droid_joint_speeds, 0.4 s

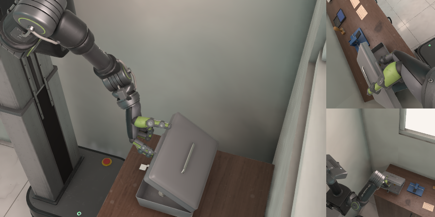R joints 144 21 11 132 -128 -45 -84, 472 -204 166, 94 -4 -34, -32 -47 -82, 79, tips 16 -7 112, 30 80 114, 7 97 114, -12 39 65, -24 38 60. Torso joints 834. Camera 752 -898 1100, -24 64 -73, 94 33 -2

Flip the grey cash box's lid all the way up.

[0.13, -0.14, 0.06, -0.59, 0.93, 0.30, -0.96, 0.08, 0.000, 0.000, 0.000, 0.004, 0.001, 0.000, 0.000, 0.000, 0.000, 0.000, 0.000, 0.000, 0.000, 0.000, 0.000, 0.002]
